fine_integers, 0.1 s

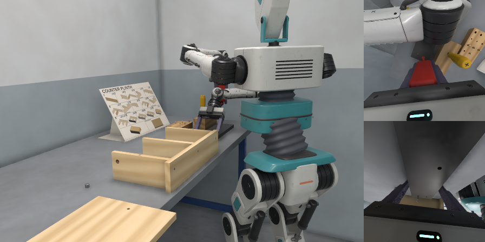R 314 208 17, -47 47 -75, -71 -70 0, 100. L 524 21 153, 0 0 -100, 24 97 0, 42. Base. Camera -1020 762 420, 93 -30 -21, -31 -95 -3
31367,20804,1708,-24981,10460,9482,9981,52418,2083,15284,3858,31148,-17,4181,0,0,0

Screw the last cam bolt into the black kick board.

31517,20780,1755,-25000,10478,9554,8969,52433,2088,13541,4074,31176,-56,3178,-3,6,3
